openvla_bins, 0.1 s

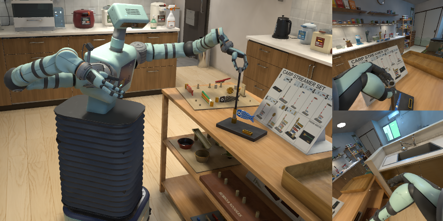R -164 -85 1188, 84 25 48, 28 57 -78, 81, tips 13 -10 103, 18 89 104, 3 90 105. L 349 -199 1611, -1 95 -30, -100 -2 -4, 13, tips 13 -26 104, 20 -52 106, 6 -51 105. Base. Camera 732, 3 -92 -39

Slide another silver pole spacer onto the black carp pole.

128 128 128 128 128 128 255 128 128 128 128 128 128 128 128 128 129 133 130 128 128 128 0 128 128 128 128 128 128 128 128 128 128 128 128
